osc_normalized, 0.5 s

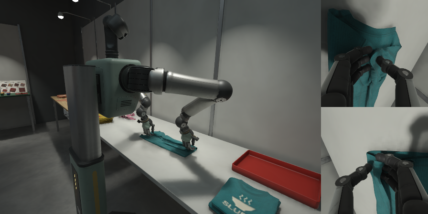R 522 -194 39, 54 0 -84, -84 -1 -54, 15, tips 0 -14 144, 23 11 146, 0 19 147, -23 13 146. L 446 161 44, 51 11 -85, 84 17 52, 14, tips 0 13 144, 23 -14 146, 0 -19 146, -23 -14 146. Base. Camera -315 -785 533, 66 72 -22, 74 -67 1

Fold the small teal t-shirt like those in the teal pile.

[-0.007, 0.004, 0.025, 0.004, 0.063, -0.010, 0.46, 0.000, 0.003, -0.002, 0.000, 0.030, 0.000, 0.000, 0.005, -0.003, 0.000, 0.007, -0.004, -0.009, -0.001, 0.031, -0.005, 0.039, 0.000, 0.46, 0.000, 0.038, -0.003, 0.000, -0.037, -0.004, 0.000, -0.001, -0.002, 0.000, -0.010, -0.007, 0.000, 0.000, 0.000]
